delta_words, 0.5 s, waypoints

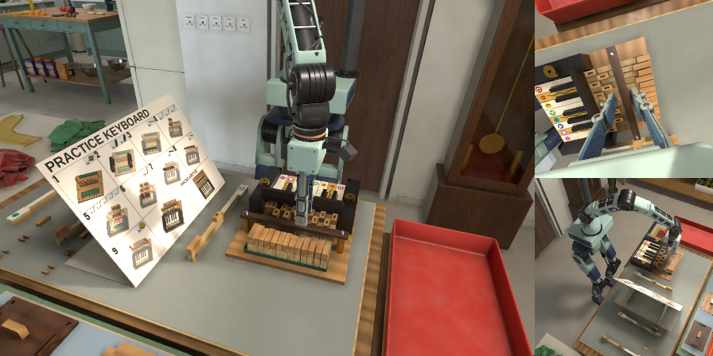R 81 458 590, 1 100 0, -31 0 -95, 34. Base. Camera 579, 0 54 84, 100 0 0

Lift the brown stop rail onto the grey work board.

R down 28 away 1 tipaway 0 close 4 B500500500
